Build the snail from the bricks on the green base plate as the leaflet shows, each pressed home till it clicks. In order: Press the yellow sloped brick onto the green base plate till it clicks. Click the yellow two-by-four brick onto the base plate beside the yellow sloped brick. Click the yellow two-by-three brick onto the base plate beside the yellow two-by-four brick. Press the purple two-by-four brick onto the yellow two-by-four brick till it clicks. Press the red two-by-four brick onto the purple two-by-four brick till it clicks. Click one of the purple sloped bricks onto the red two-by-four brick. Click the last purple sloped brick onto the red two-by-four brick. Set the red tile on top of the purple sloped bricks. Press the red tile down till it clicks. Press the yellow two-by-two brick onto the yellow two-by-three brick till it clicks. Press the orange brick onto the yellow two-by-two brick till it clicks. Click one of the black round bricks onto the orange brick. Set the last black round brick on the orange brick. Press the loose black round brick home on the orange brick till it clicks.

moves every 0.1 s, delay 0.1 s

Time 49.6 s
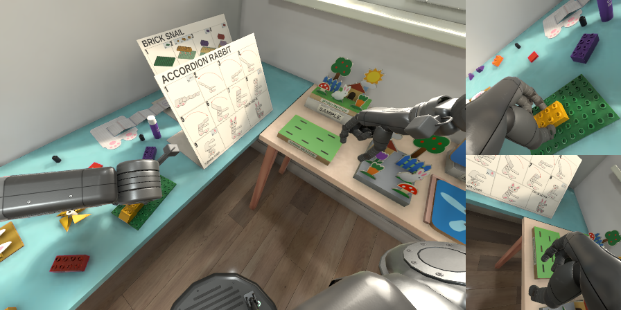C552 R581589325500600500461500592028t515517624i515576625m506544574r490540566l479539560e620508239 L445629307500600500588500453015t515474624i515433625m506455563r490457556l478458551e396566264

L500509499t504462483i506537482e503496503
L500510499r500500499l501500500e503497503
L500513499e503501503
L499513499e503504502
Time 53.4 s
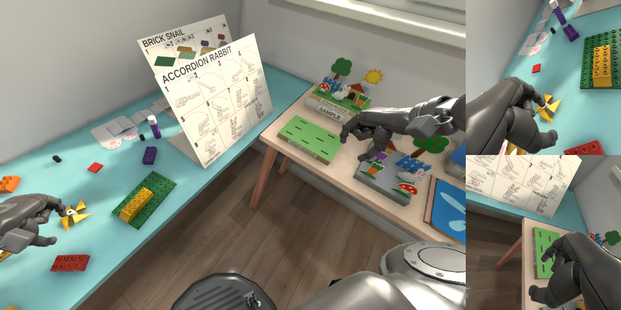C551 R581589325500600500461500592028t515517624i515576625m506544574r490540566l479539560e621508239 L410618282500600500513500401028t515483624i515423625m506456574r490459566l479461560e371554192

L487499473500521500500
L488499472499521500500
L491498470499521500500
R500500501 L493498469500521500500
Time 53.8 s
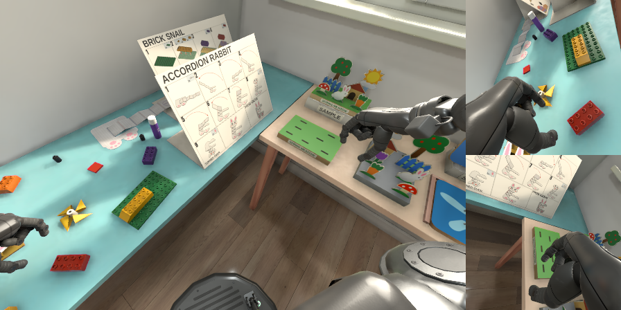C551 R581589325500600500461500592028t515517624i515576625m506544574r490540566l479539560e621508239 L404617271500600500484500401028t515483624i515423625m506456574r490460566l479461560e376559174

L494499468500521500500e519514469
L495499468500521500500e517513473
L495499468499521500500
L495501467499521500500
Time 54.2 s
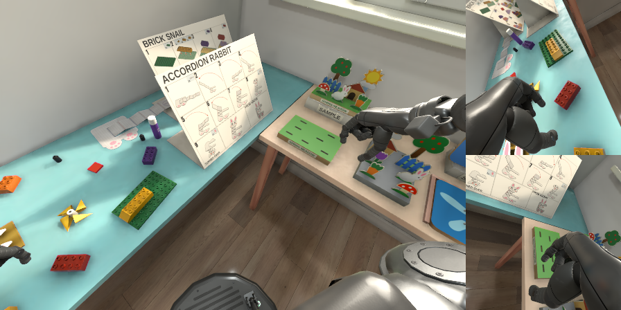C551 R581589325500600500461500592028t515517624i515576625m506544574r490540566l479539560e621508239 L402617258500600501457501410028t515483624i515423625m506456574r490460566l479461560e383564161

L495503469499520500500
L495506471500519500500
L496509478500515500500
L498511486499510500500
